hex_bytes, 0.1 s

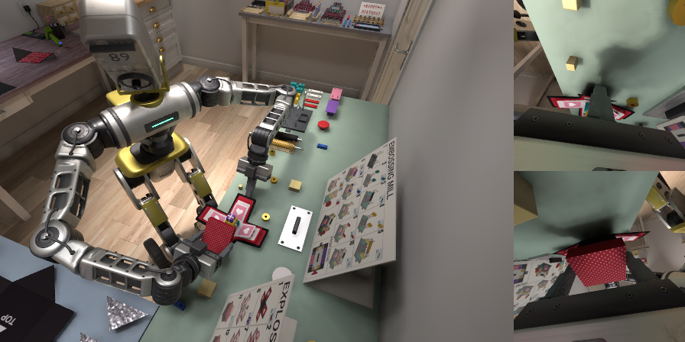R -103 713 394, 39 45 80, -90 0 44, 86. L -10 739 591, -19 89 -42, 90 -1 -43, 0. Base. Camera 774, 2 72 69, 100 -2 0

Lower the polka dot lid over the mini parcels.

7927FE80F7FF8298013CD7A08017DD80277B800FEF800800800
